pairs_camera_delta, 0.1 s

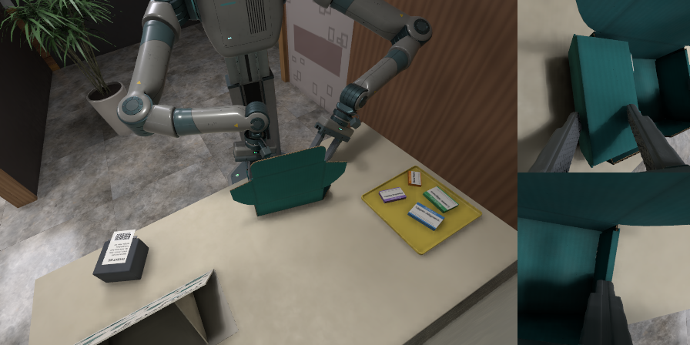R -22 36 912, -7 75 66, -98 9 -20, 0. L 200 -32 946, -42 82 38, -85 -21 -48, 60. Base. Camera 790, -14 -66 -74

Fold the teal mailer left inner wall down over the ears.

R: position x=+2 y=+9 z=+11 rotation rx=-0.2 ry=+0.6 rz=-0.6 grip=+1 | L: position x=-3 y=+4 z=+2 rotation rx=+1.5 ry=+4.8 rz=-4.5 grip=-28
